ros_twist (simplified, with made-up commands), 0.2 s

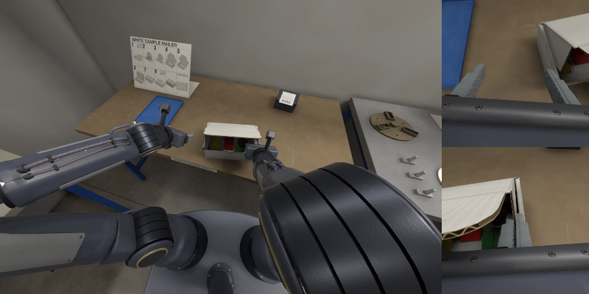R 438 -107 108, 86 0 -52, -2 -100 -4, 2. L 412 210 170, 72 -6 -69, -23 -96 -15, 89. Base. Head 6 54. Camera 43 8 614, 58 6 -81, 10 -99 0

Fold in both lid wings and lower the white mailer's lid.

right_twist: {linear: {x: 0.000, y: 0.000, z: 0.000}, angular: {x: 0.00, y: 0.00, z: 0.00}}
right_gripper: {position: 0.000}
left_twist: {linear: {x: 0.020, y: -0.017, z: 0.072}, angular: {x: 0.39, y: 0.44, z: -0.46}}
left_gripper: {position: 0.092}
cmd_vel: {linear: {x: 0.000, y: 0.000}, angular: {z: 0.00}}
head: {pan: 0.00, tilt: 0.00}
